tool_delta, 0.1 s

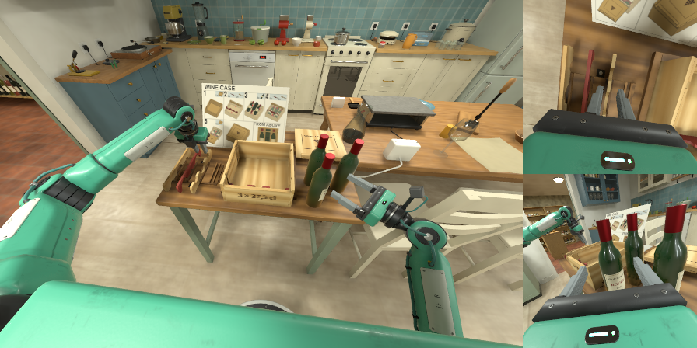R 252 410 341, -69 1 73, 73 0 69, 88. L -254 460 581, 2 96 28, 99 1 -10, 26. Base. Head 7 46. Camera 566, 0 72 69, 100 0 0

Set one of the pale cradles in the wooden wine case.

R500500500 L490500535500500501498 B500500500
